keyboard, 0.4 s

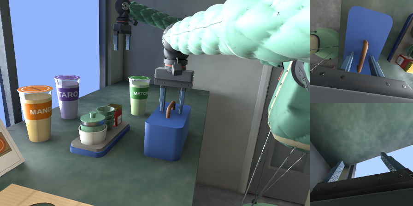R -173 73 1247, 0 100 0, -40 0 -92, 110. L 66 212 657, 0 100 0, -97 0 26, 46. Camera 327, 2 29 96, 100 -6 0

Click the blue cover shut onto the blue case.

L> f1 x39
